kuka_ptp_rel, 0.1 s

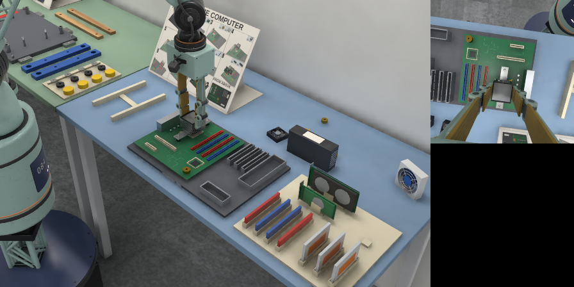R joints -5 28 125 0 27 -40, 621 53 867, 0 0 -100, -72 70 0, 55. Torso joints 20. Base. Camera 700 -1223 1744, 0 79 -61, 100 1 1

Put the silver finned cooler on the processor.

PTP_REL {A1 0.02, A2 0.03, A3 0.02, A4 0.05, A5 -0.07, A6 -0.08}
GRIP(66.2)
